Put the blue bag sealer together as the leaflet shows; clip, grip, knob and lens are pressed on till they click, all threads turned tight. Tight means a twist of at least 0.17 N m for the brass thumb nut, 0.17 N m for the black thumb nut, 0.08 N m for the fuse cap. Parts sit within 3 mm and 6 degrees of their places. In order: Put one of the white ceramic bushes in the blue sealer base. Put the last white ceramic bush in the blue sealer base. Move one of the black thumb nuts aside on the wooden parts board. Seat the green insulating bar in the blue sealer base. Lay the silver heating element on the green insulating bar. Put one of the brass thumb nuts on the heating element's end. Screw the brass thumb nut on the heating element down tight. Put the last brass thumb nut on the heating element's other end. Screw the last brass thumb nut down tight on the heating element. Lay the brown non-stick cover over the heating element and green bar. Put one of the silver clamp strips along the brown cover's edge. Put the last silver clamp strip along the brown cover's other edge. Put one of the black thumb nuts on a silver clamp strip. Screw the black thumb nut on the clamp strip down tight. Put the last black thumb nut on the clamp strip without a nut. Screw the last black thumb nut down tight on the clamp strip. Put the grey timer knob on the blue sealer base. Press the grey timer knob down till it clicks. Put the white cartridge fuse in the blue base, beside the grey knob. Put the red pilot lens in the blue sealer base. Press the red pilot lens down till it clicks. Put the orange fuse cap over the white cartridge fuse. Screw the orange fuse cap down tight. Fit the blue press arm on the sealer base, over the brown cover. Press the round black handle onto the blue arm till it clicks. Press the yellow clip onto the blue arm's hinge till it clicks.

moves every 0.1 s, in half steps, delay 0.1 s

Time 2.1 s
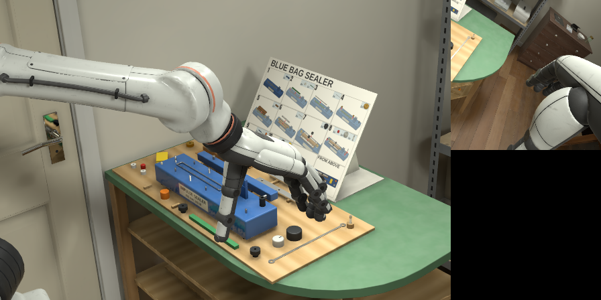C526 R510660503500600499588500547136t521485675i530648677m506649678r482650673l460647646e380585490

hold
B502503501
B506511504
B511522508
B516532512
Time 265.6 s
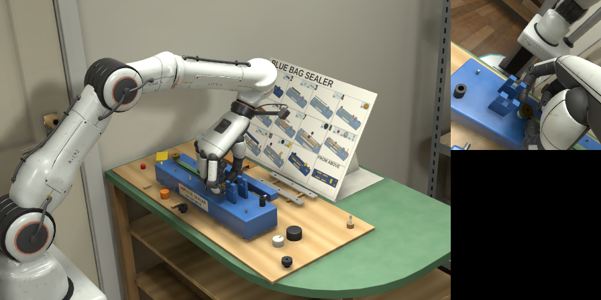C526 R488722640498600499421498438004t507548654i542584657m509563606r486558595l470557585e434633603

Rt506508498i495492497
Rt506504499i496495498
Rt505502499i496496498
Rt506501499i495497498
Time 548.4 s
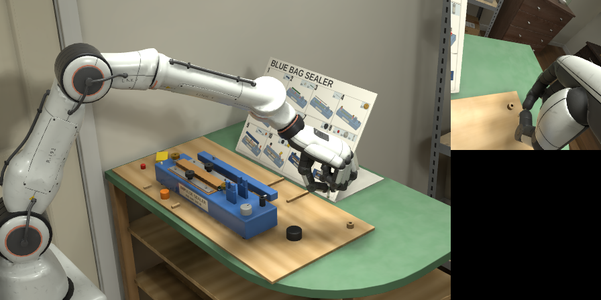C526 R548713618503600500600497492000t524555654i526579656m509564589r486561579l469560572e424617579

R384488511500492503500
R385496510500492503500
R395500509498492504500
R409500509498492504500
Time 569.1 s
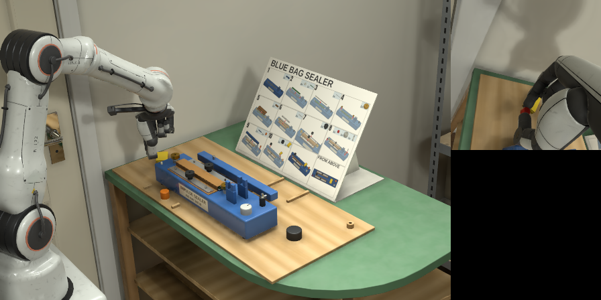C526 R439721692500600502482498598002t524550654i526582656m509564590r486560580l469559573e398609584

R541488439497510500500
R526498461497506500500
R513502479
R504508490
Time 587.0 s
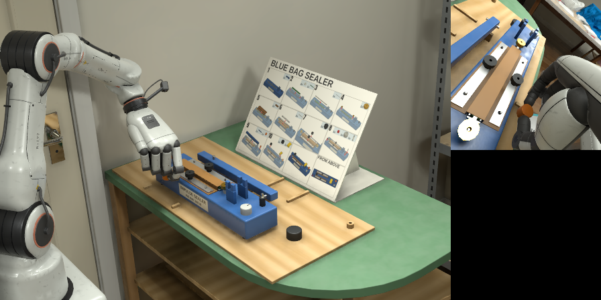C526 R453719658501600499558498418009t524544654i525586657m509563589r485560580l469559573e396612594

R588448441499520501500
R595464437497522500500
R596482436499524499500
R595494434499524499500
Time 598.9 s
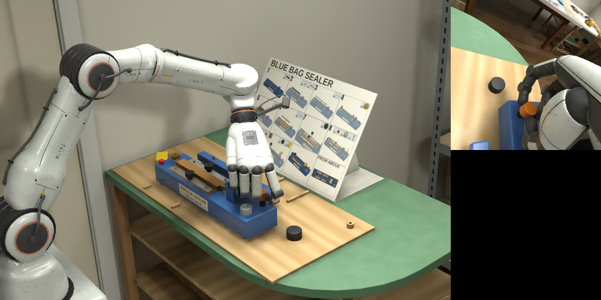C526 R510721622500600498515498401001t511550654i539582656m509563602r486558591l469557582e424622595

Rt505502499i495498499
Rt507501498i494499498
Rt508501498i493498498
Rt509502498i494498498
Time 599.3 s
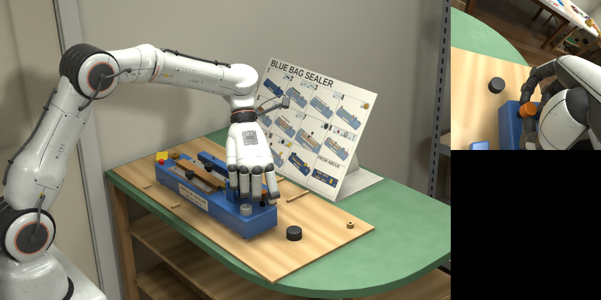C526 R510721621500600498515498401005t515548654i534584657m509563602r486558591l469557582e424622595

Rt508503498i494497498
Rt507504498
Rt504499500i498501500
Rt502496500i499504500
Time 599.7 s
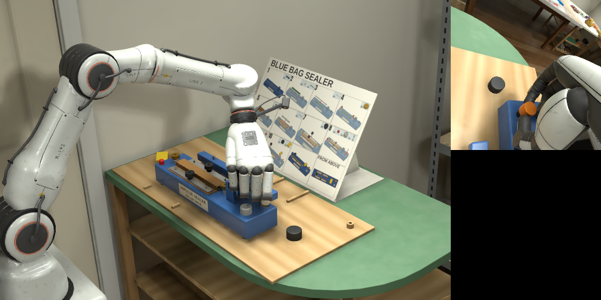C526 R510721621499600498515498401008t525546654i525586656m509563602r486558591l469557582e424622595

Rt501494500i499506500
Rt497496500i501504500
Rt491499500i507501500
Rt485503500i513497500
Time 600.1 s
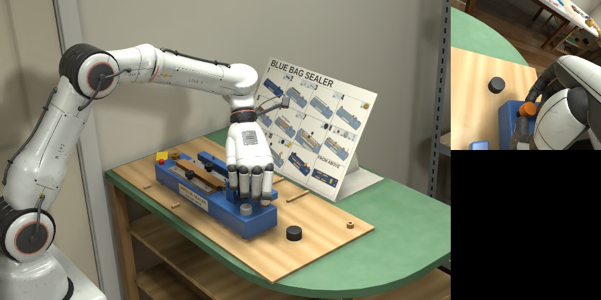C526 R510721621500600498515498401016t525541654i526592657m509563602r486558591l469557582e424622595

Rt485506500i514494500
Rt491506500i509494500
Rt498507500i502494499
Rt502508499i497493498
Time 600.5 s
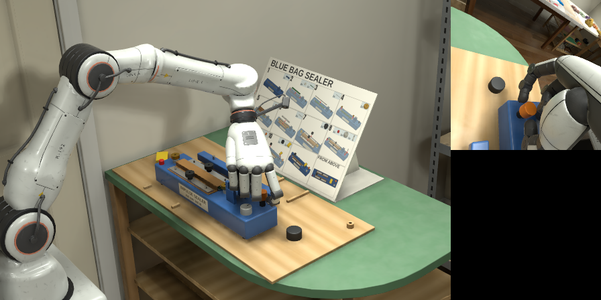C526 R510721622500600498515498401007t509546654i541585657m509563602r486558591l469557582e424622595

Rt504508498i496493498
Rt504504499i497496499
Rt504502499i497498499
Rt505501499i496499499
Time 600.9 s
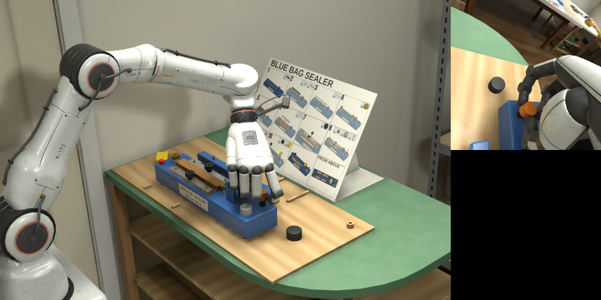C526 R510721622500600498514498401000t512551654i538581656m509563602r486558591l469557582e424622595

Rt506501499i494499499
Rt508501499i494499499
Rt508501498i493499498
Rt509502498i494498498
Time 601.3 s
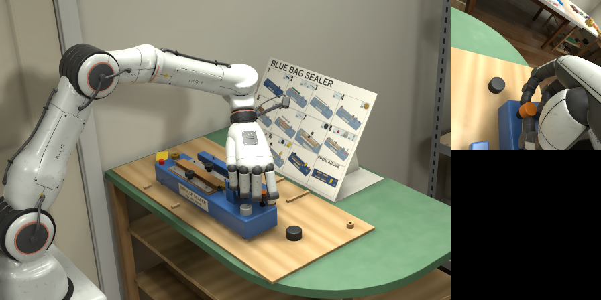C526 R510721621500600498515498401005t517548655i533584657m509563602r486558591l469557582e424622595

Rt507503498i495497498
Rt506504498i498497499
Rt503498500i499503501
Rt502495500i499506500
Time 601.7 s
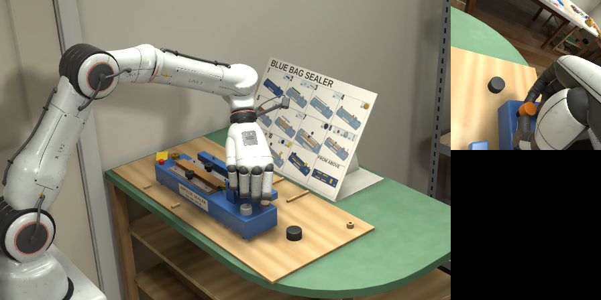C526 R510721621500600498515498401008t525546654i525586656m509563602r486558591l469557582e424622595

Rt500495500
Rt494496500i504503500
Rt487501500i511498500
Rt484505500i515495500
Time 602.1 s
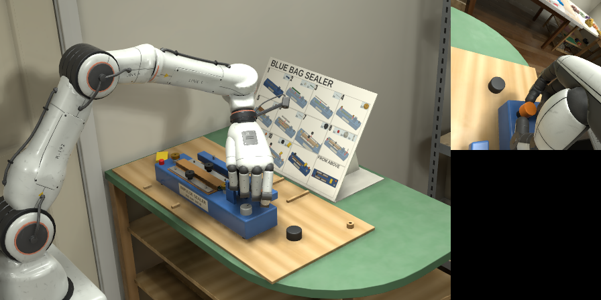C526 R510721621500600498515498401015t525541654i526592656m509563602r486558591l469557582e424622595

Rt487507500i511493500
Rt495506500i505494500
Rt501507499i498493499
Rt504508498i496493498
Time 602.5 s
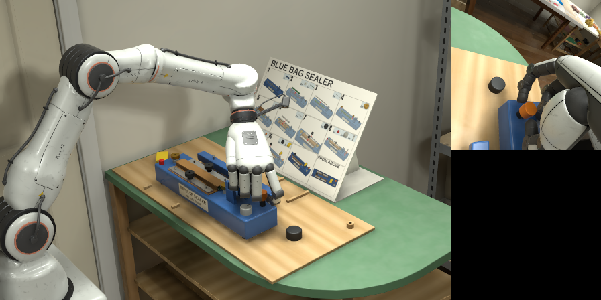C526 R510721622500600498515498401006t509547654i541584657m509563602r486558591l469557582e424622595

Rt504506499
Rt504503500i497497499
Rt504502499i496499499
Rt506501499i495499499
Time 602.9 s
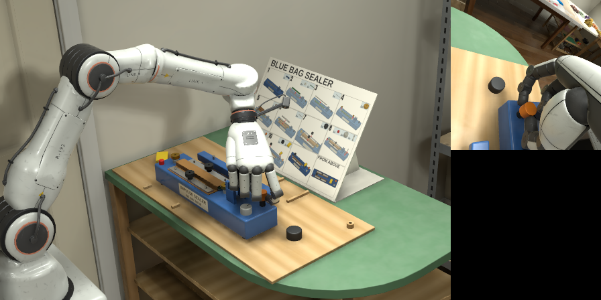C526 R510721621500600498515498401000t512551654i538581656m509563602r486558591l469557582e424622595

Rt507500498i494499498
Rt508501498i493499498
Rt509502498i494498498
Rt508503498i494497498
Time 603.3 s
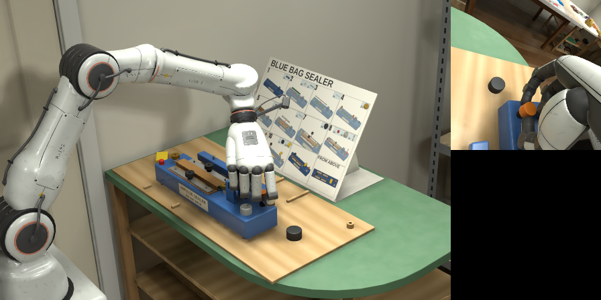C526 R510721621499600498515498401006t518547654i531585657m509563602r486558591l469557582e424622595

Rt507504499
Rt504499500i498501500
Rt502496500i499504500
Rt501495500i499505500
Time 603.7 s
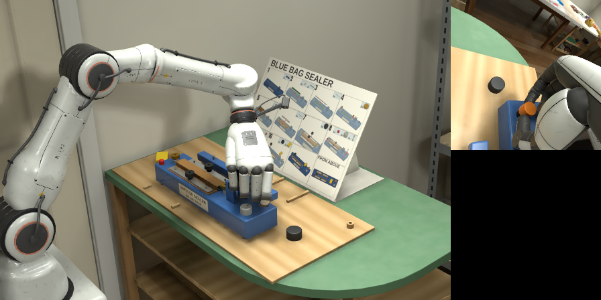C526 R510721621500600498515498401009t525545654i525587657m509563602r486558591l469557582e424622595

Rt497496500i502504500
Rt490499500i508501500
Rt485503500i514496500
Rt485506500i514494500
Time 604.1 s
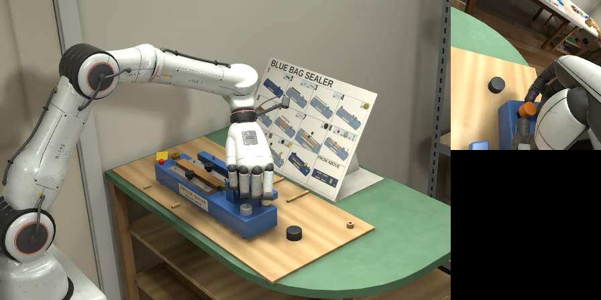C526 R510721621500600498515498401016t522541654i528592657m509563602r486558591l469557582e424622595

Rt492507500i508494500
Rt499507500i501494499
Rt503508499i496493499
Rt504507498i496493498
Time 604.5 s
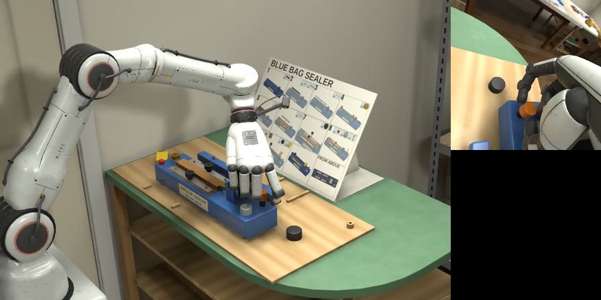C526 R510721622500600498515498401005t510547655i541584657m509563602r486558591l469557582e424622595

Rt504504499i497496499
Rt504502499i497498499
Rt505501499i495499499
Rt507501498i494499498
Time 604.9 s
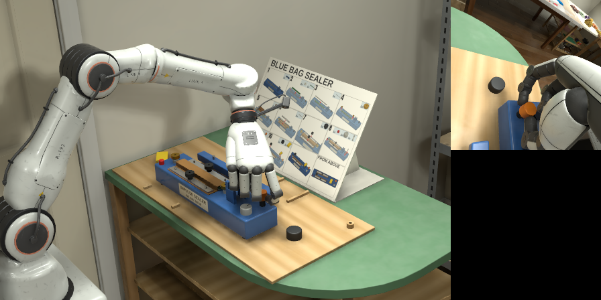C526 R510721621500600498515498401001t513550654i538582657m509563602r486558591l469557582e424622595

Rt508501498i493499498
Rt509502498i494498498
Rt509503498i494497498
Rt508504498i496497498
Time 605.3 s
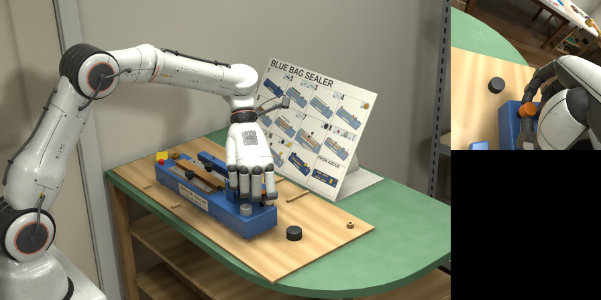C526 R510721621500600498515498401007t519546654i530586657m509563602r486558591l469557582e424622595

hold
Rt503498500i499503500
Rt501495500i499505500
Rt499495500i500504500
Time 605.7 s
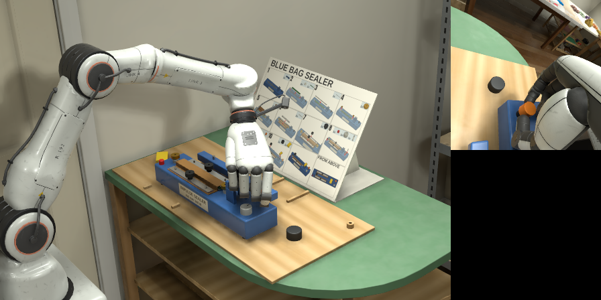C526 R510721621500600498515498401009t526545654i525588657m509563602r486558591l469557582e424622595

Rt493497500i506502500
Rt487502500i512498500
Rt484506500i514495500
Rt489507500i510493500
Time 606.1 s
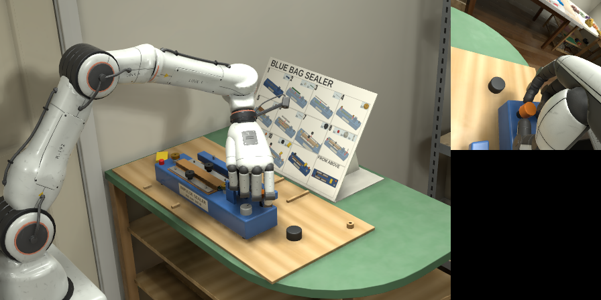C526 R510721621500600498515498401015t519541654i532591657m509563602r486558591l469557582e424622595

Rt496506499i503494499
Rt502507499i498493499
Rt504508498i496493498
Rt504505500i496495499
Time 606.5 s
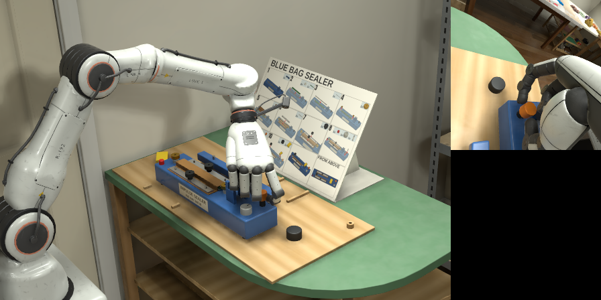C526 R510721622500600498515498401002t511549654i539582656m509563602r486558591l469557582e424622595

Rt504503499i497497498
Rt505502499i496498498
Rt506501498i494499498
Rt508501498i493499498
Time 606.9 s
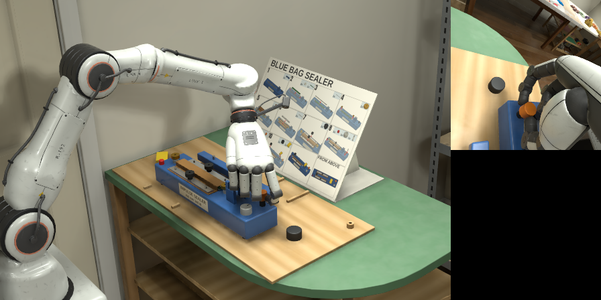C526 R510721621500600498515498401002t513549654i537583656m509563602r486558591l469557582e424622595

Rt509502498i493498498
Rt509503498i494497498
Rt507504499i495497499
Rt506504499
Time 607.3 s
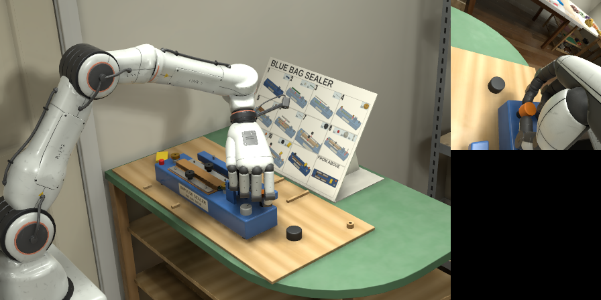C526 R510721621499600498515498401007t522546654i528586657m509563602r486558591l469557582e424622595

Rt503498500i499502500
Rt501495500i499505500
Rt500494500
Rt495496500i503503500
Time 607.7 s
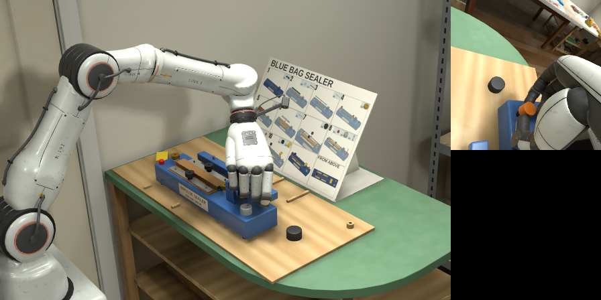C526 R510721621500600498515498401012t526543654i525590657m509563602r486558591l469557582e424622595

Rt489500500i510499500
Rt484504500i514496500
Rt487507500i513494500
Rt494507500i506494499
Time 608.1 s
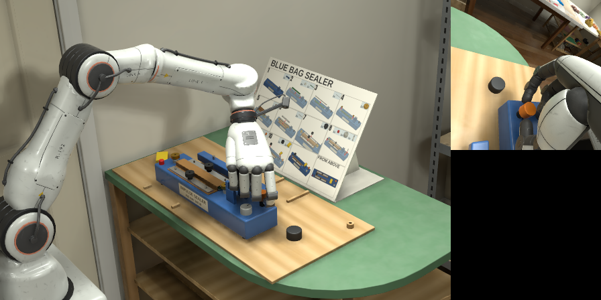C526 R510721621500600498515498401012t512543654i537589657m509563602r486558591l469557582e424622595

Rt500507499i499493498
Rt503508498i496493498
Rt504506499i496495499
Rt504504499
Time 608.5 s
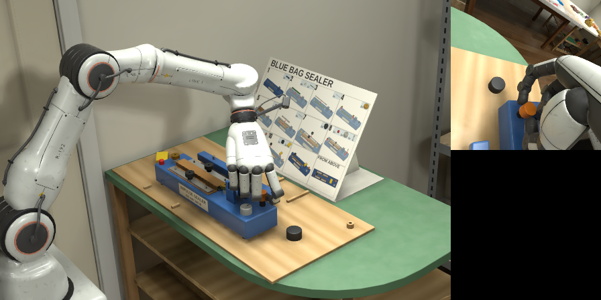C526 R510721622500600498515498401002t511550654i539582656m509563602r486558591l469557582e424622595

Rt504502499i496498499
Rt505501499i495499499
Rt507501499i494499499
Rt508501498i494499498
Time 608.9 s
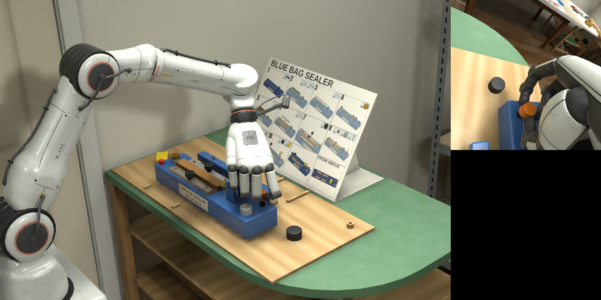C526 R510721621500600498515498401003t514549654i536583657m509563602r486558591l469557582e424622595

Rt509502498i494498498
Rt508503498i494498498
Rt507503499
Rt504499500i498501500
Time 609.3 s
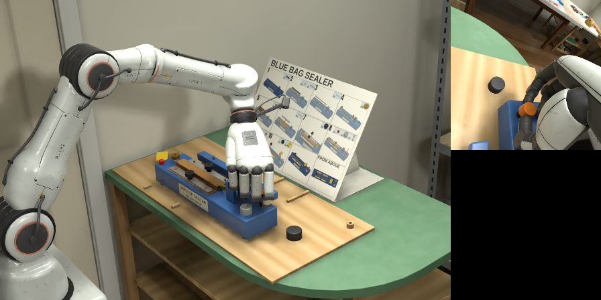C526 R510721621500600498515498401007t523546654i526586656m509563602r486558591l469557582e424622595

Rt502496500i499504500
Rt501494500i499505500
Rt498496500i501504500
Rt491499500i507501500
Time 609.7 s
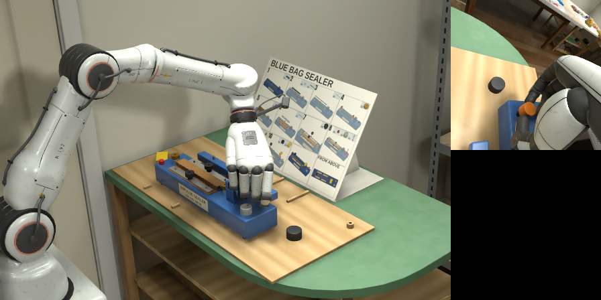C526 R510721621500600498515498401013t526542654i525590656m509563602r486558591l469557582e424622595

Rt486503500i513497500
Rt484506500i514494500
Rt490506500i509494500
Rt498507499i502494499
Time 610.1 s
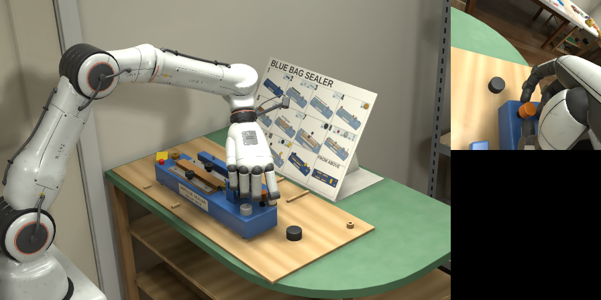C526 R510721621500600498515498401009t510545654i540587657m509563602r486558591l469557582e424622595

Rt503508499i497493499
Rt504508498i496493498
Rt504504499i497496499
Rt504502499i497498499
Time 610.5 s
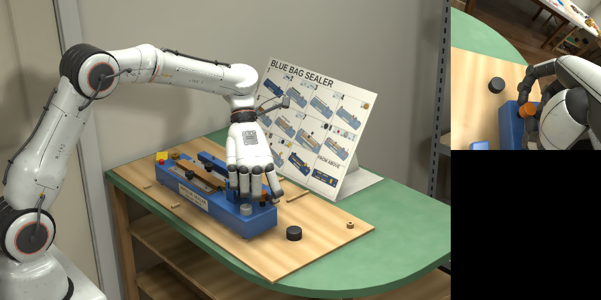C526 R510721622500600498515498401000t512551654i539581656m509563602r486558591l469557582e424622595

Rt505501499i496499499
Rt506501499i494499499
Rt507501499i493499499
Rt508501498i493499498
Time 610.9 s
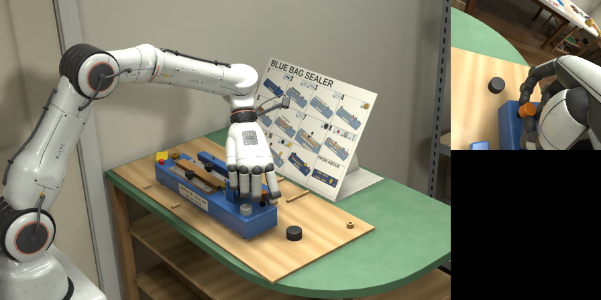C526 R510721621500600498515498401003t515549654i535583657m509563602r486558591l469557582e424622595

Rt509502498i494498498
Rt508503498i496497498
hold
Rt503498500i499502500
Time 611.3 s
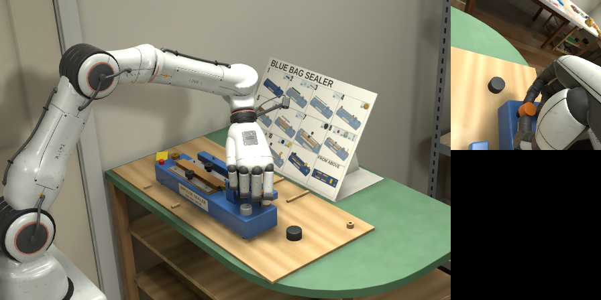C526 R510721621499600498515498401008t524546654i526586656m509563602r486558591l469557582e424622595

Rt502495500i499505500
Rt500495500i499505500
Rt494497500i504503500
Rt488501500i511499500
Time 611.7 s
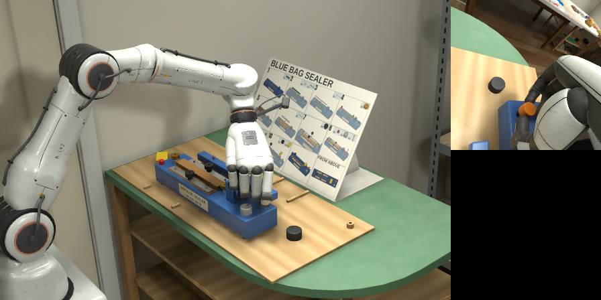C526 R510721621500600498515498401014t526541654i525590656m509563602r486558591l469557582e424622595

Rt484505500i514495500
Rt487507500i511494500
Rt495506500i505494500
Rt501507499i499494499
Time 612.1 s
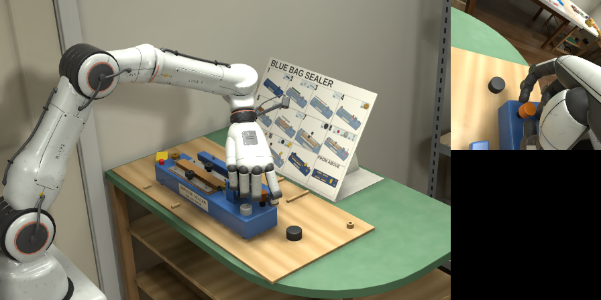C526 R510721622500600498515498401008t509546654i540586657m509563602r486558591l469557582e424622595

Rt504508498i496493498
Rt504506499
Rt504503500i497497499
Rt504502499i496498499
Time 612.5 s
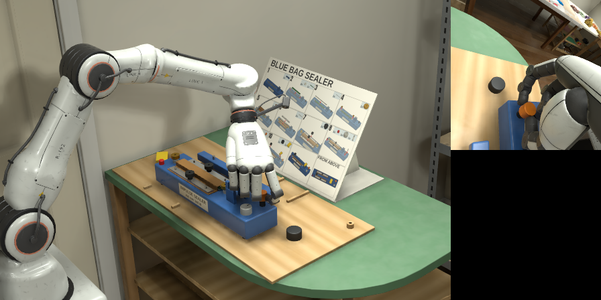C526 R510721622500600498515498401000t512551654i538581656m509563602r486558591l469557582e424622595

Rt506501499i495499499
Rt507500498i494499498
Rt508501498i493499498
Rt509502498i493498498
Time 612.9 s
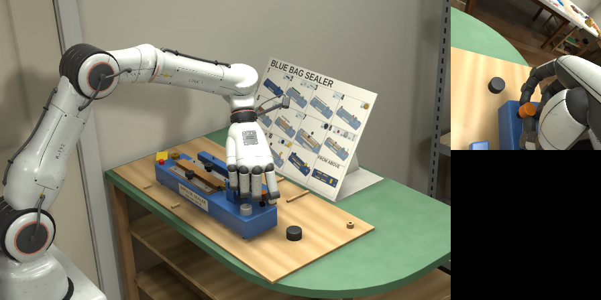C526 R510721621500600498515498401004t516548654i534584657m509563602r486558591l469557582e424622595

Rt508503499i494497499
Rt507504499
Rt504499500i499501500
Rt502496500i499504500
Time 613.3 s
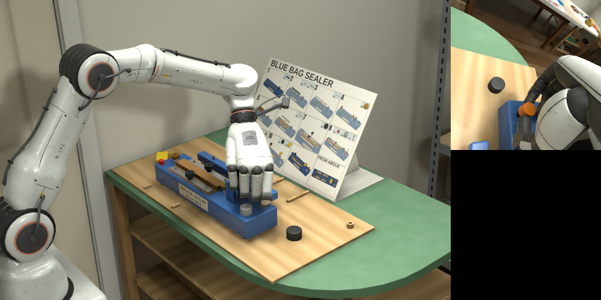C526 R510721621500600498515498401008t524545654i525586657m509563602r486558591l469557582e424622595

Rt501495500i499505500
Rt497496500i502503500
Rt490499500i508500500
Rt485504500i514496500
